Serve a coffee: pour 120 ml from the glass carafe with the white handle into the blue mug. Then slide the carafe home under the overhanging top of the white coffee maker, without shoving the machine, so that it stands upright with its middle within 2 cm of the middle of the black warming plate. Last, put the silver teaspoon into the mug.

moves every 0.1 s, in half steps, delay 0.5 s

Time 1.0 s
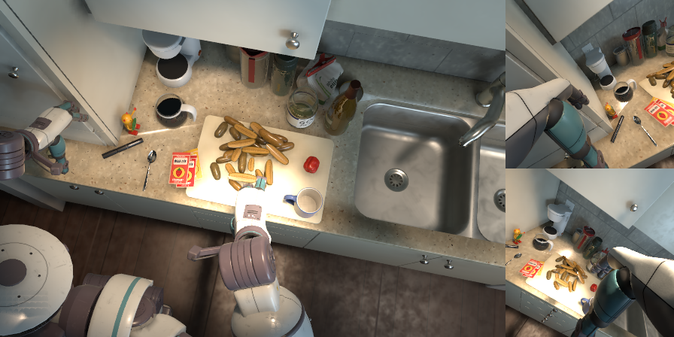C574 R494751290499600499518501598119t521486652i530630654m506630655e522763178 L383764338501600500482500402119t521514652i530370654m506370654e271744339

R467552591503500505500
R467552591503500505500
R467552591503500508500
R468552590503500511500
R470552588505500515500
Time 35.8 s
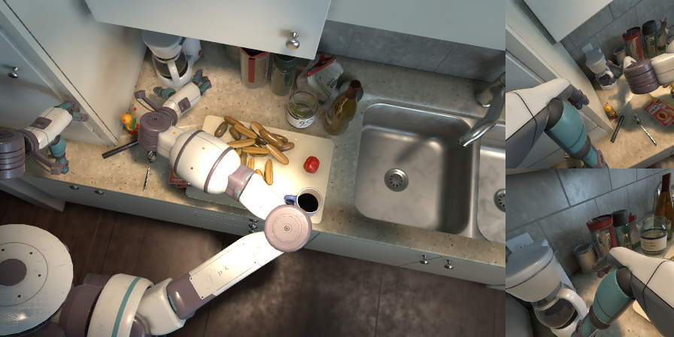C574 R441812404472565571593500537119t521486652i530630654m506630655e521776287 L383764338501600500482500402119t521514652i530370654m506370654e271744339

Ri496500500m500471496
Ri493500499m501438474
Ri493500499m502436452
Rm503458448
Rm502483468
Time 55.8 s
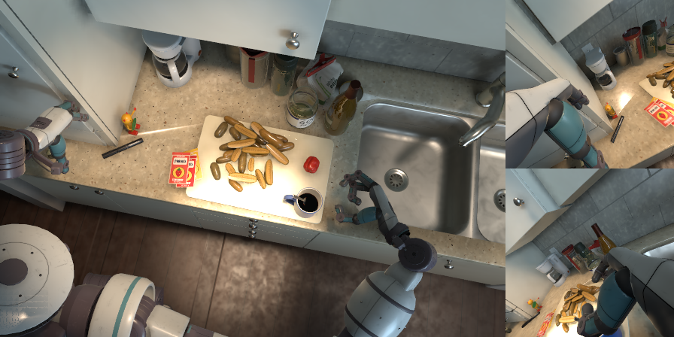C574 R557793311411541522524500597030t524523635i524593637m508554593e534814190 L383764338501600500482500402119t521514652i530370654m506370654e271745339

hold
hold
hold
hold
hold
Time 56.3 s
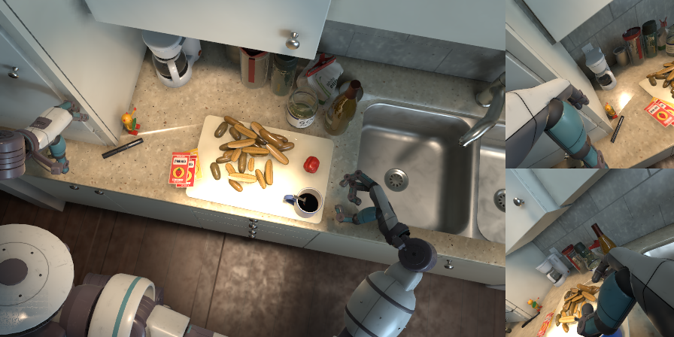C574 R557793311411541522524500597030t524523635i524593637m508554593e534814190 L383764338501600500482500402119t521514652i530370654m506370654e271745339

done
